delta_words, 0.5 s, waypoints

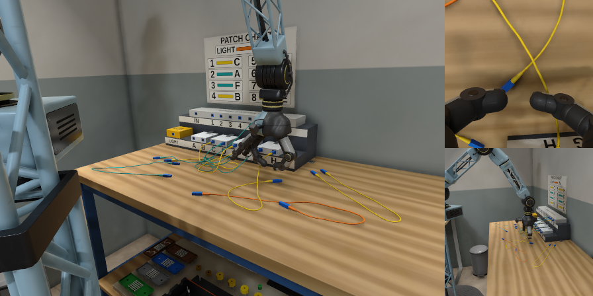R 135 297 796, -3 100 2, -72 -3 70, 25, tips 0 -25 158, 30 124 157, 0 23 160, -30 125 157. Base. Camera 347, -1 28 96, 100 4 0

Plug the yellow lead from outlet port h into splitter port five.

R left 8 down 34 near 6 tipaway 1 tipleft 1 close 1t500502500m500499500r500499500 B500500500
